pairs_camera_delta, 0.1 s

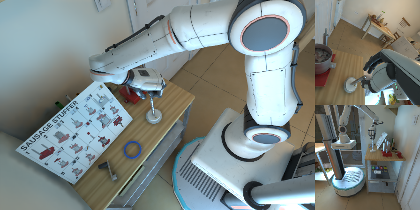R -36 -52 769, 6 51 86, 90 -40 18, 34, tips 21 39 177, 34 94 178, 9 94 178, -14 57 94, -30 56 84. Base. Camera 1614, -5 -51 -86

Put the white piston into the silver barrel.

position x=-1 y=+13 z=+16 rotation rx=-0.6 ry=-0.2 rz=+0.5 grip=+1 thumb thumb_x=+0 thumb_y=+0 thumb_z=+0 index index_x=+0 index_y=+0 index_z=+0 middle middle_x=+0 middle_y=+0 middle_z=+0 ring ring_x=+0 ring_y=+1 ring_z=+0 little little_x=+0 little_y=+1 little_z=+0 | base forward=+0 left=+0 turn_left=+0.0
